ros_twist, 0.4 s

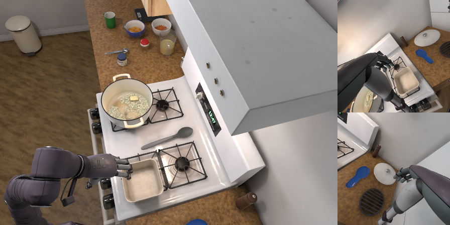R 577 -195 345, 0 0 -100, 100 0 0, 114, tips 15 -24 137, 21 109 141, 4 109 141, -13 110 136, -28 111 118. L 455 195 407, 0 0 -100, -100 0 0, 114, tips 15 24 137, 21 -109 141, 4 -109 140, -13 -110 136, -28 -111 118. Camera 530 -49 1205, 21 48 -85, 95 -29 8

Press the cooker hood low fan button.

right_twist: {linear: {x: 0.001, y: 0.000, z: 0.110}, angular: {x: 0.00, y: 0.00, z: 0.00}}
right_gripper: {position: 0.114}
right_thumb: {thumb_x: 0.000, thumb_y: 0.000, thumb_z: 0.000}
right_index: {index_x: 0.000, index_y: 0.000, index_z: 0.000}
right_middle: {middle_x: 0.000, middle_y: 0.000, middle_z: 0.000}
right_ring: {ring_x: 0.000, ring_y: 0.000, ring_z: 0.000}
right_little: {little_x: 0.000, little_y: 0.000, little_z: 0.000}
left_twist: {linear: {x: 0.002, y: 0.000, z: 0.108}, angular: {x: 0.00, y: 0.00, z: 0.00}}
left_gripper: {position: 0.114}
left_thumb: {thumb_x: 0.000, thumb_y: 0.000, thumb_z: 0.000}
left_index: {index_x: 0.000, index_y: 0.000, index_z: 0.000}
left_middle: {middle_x: 0.000, middle_y: 0.000, middle_z: 0.000}
left_ring: {ring_x: 0.000, ring_y: 0.000, ring_z: 0.000}
left_little: {little_x: 0.000, little_y: 0.000, little_z: 0.000}
